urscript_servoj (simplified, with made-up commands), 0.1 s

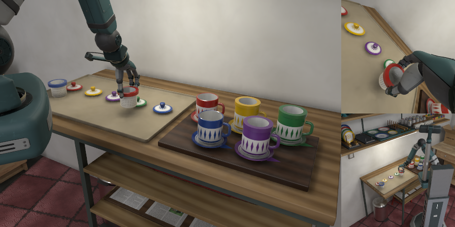R joints -44 36 121 -14 0, 423 370 98, 0 0 -100, 72 69 0, 71, tips 15 4 124, 21 90 126, 4 91 126. Torso joints 734. Base. Camera 162 -597 484, 37 82 -44, 91 -41 0
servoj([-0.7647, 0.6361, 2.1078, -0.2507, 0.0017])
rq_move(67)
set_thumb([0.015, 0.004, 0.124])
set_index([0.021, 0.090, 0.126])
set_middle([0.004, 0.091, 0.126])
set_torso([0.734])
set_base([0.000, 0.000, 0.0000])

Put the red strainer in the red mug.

servoj([-0.6855, 0.5600, 2.1082, -0.1748, 0.0011])
rq_move(106)
set_thumb([0.015, 0.021, 0.124])
set_index([0.021, 0.080, 0.126])
set_middle([0.005, 0.085, 0.125])
